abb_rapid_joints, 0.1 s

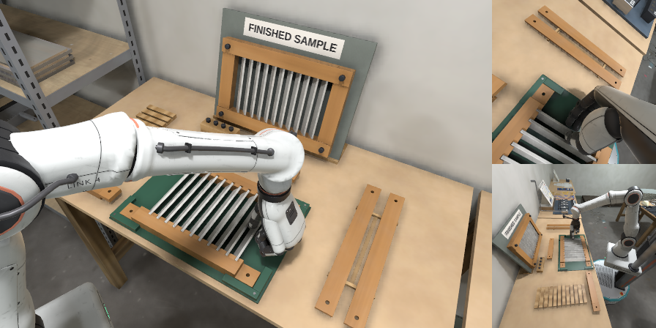R joints 0 15 105 -22 69 49, 570 43 39, -23 52 -82, 32 -76 -57, 8, tips 21 52 176, 34 81 178, 9 81 178, -14 57 91, -31 56 84. Torso joints 403. Base. Camera 283 -320 736, 40 58 -71, 82 -57 0
MoveAbsJ [-0.2,15.2,105.0,-21.8,69.4,49.1], vmax, fine, tool0;
g_MoveTo 8.2;
Set_thumb [20.9,51.7,176.3];
Set_index [33.6,81.4,177.8];
Set_middle [8.9,80.9,178.0];
Set_ring [-14.0,57.3,91.4];
Set_little [-30.5,55.7,83.7];
Set_torso [402.6];
Set_base [0.0,0.0,0.0];

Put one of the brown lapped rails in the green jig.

MoveAbsJ [0.8,15.1,103.5,-22.4,71.4,47.3], vmax, fine, tool0;
g_MoveTo 8.1;
Set_thumb [21.0,51.0,176.0];
Set_index [33.6,81.1,178.1];
Set_middle [8.9,80.4,178.2];
Set_ring [-14.0,57.4,93.5];
Set_little [-30.4,55.6,84.4];
Set_base [0.0,0.1,0.0];
